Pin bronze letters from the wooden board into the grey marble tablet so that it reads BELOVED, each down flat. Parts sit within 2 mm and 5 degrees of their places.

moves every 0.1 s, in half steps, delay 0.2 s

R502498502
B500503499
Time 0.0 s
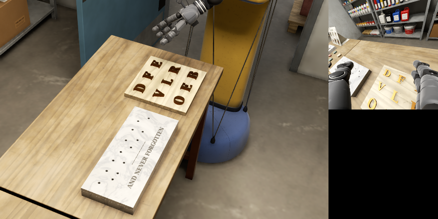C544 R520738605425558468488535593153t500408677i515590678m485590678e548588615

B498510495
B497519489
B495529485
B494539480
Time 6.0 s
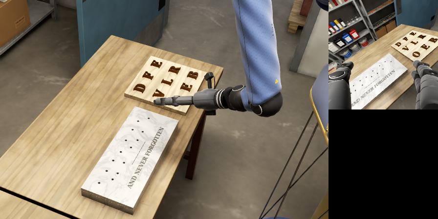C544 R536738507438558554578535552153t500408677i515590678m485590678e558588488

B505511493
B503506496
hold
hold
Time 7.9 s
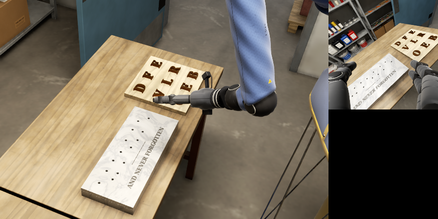C544 R535738510440559554580538547140t500418677i515580679m485580679e553588488

R506508574486506503500t500506500i500488500m500488500e474504596
R504506570486506503500t500506500i500488500m500488500e466516629
R502506570488506503500t500507500i500488500m500488500e462526657
R500510570488506503500t500508500i500488500m500488500e469532667
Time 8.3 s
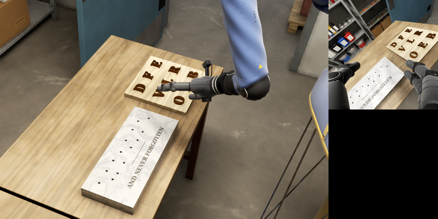C544 R535741526441563551580544540118t500427677i515567678m485567678e548589504

R497508568488506503500t500508500i500488500m500488500e485530662
R499508564488508503500t500509500i500488497m500488497e497528663
R499508562488508503500t500509500i500488491m500488491e509528664
R499508564488506503500t500510500i500487485m500487485e521526665
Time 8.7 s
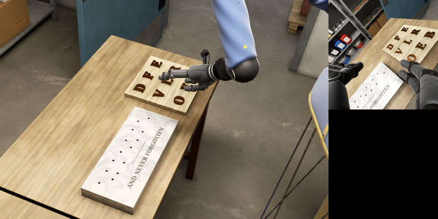C544 R535743542442567547582548532094t500436677i515553678m485553678e542594538

R497508564488506503500t500509500i500495493m500495493e531526668
R497508562488506501500t500511494i500497493m500497493e545526663
R499510560490506501500t500512489e555526664
R501510558488506501500t500511487e569528657
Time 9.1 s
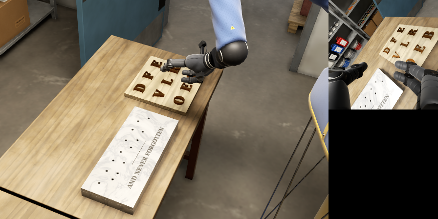C544 R534745556444570544583552522067t500448677i515537666m485537666e546599572

R501510558488508501500t500505492e576530650
R503508558488508501500t500503495e586532650
R504510556488506501500t500502501i500498499m500498499e596536645
R507512558488506499500t500498503i500499500m500499500e608540642
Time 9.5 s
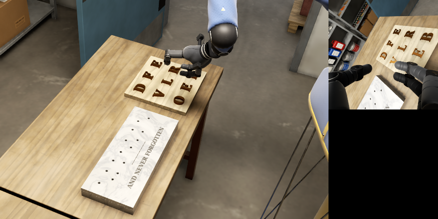C544 R533748570447574541584553513053t500461664i515536662m485536662e558604603

R507514560488508499500t500500499e615546637
R509514557488508499500t500501496i500501500m500501500e621554629
R515518559488508499500
R519518559488510499500t500500499
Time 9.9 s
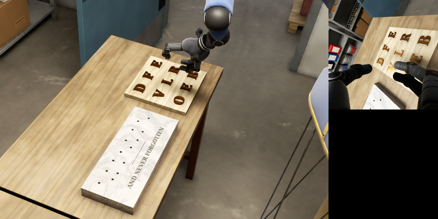C544 R533751583449577538584553504052t500461664i515535662m485535662e578611630

R525520558486510499500
R529524556486510497500
R537528555483510491500
R538528551479512484500
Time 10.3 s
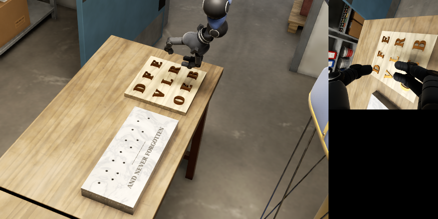C544 R536756597453581535585552492052t500462661i515536662m485536662e603622652

R542530545476512478500e627578554
R545534539474510472500e614586543
R549538534473508468500e589572529
R549540530473508468500e566556519
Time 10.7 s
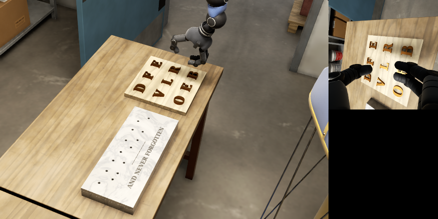C544 R545763608466590525589540478052t500462661i515536662m485536662e629636666

R544546525476506472500e541544511
R540552521480506474500e521534506
R529550514486504481500e502526502
R519544507491500487500
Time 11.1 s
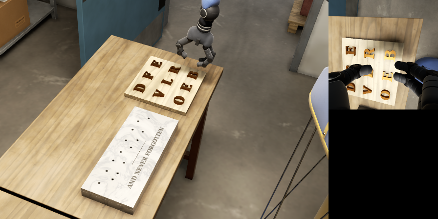C544 R555773615489599508594513468052t500462661i515536662m485536662e643649671

R510534501
R504520498498500498500
R504510498
hold
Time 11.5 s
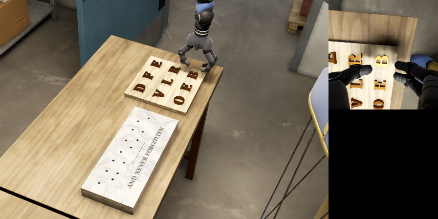C544 R560784617500600500594500466052t500462661i515536662m485536662e642652671

R502498498
hold
hold
hold
hold
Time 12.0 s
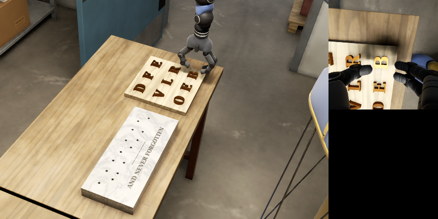C544 R560786617500600500594500466052t500462661i515536662m485536662e642652671

R502496496
R504494496
R504494496
hold
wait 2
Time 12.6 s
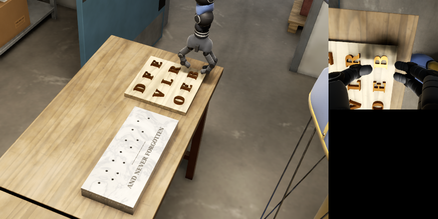C544 R560785617500600500594500466052t500462661i515536662m485536662e642652671

R500500498
R498504498
R498506498
R498506498500502500500
R498506498
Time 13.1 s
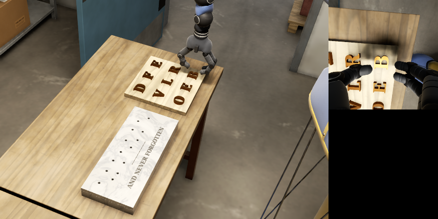C544 R559786617500600500594500466052t500462661i515536662m485536662e641652670

R498504498
R500504500
R500506500
R500506498
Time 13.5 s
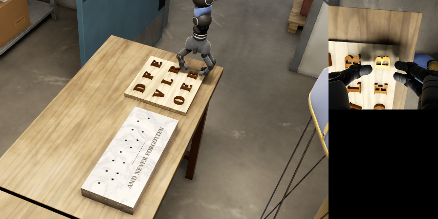C544 R559788617500600500594500465052t500462661i515536662m485536662e639653670

R500506498
R500506498
R500506500
R500506500
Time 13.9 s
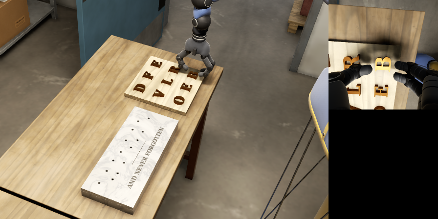C544 R558790617500600500594499465052t500462661i515536662m485536662e638653670

R502506498
R502508498
R502508498
R502506498
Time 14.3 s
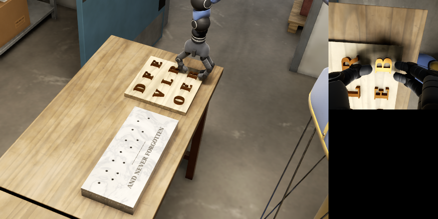C544 R558792617500600500594499465052t500462661i515536662m485536662e637653670

R502504498
R502504498
R502504498
R502504498
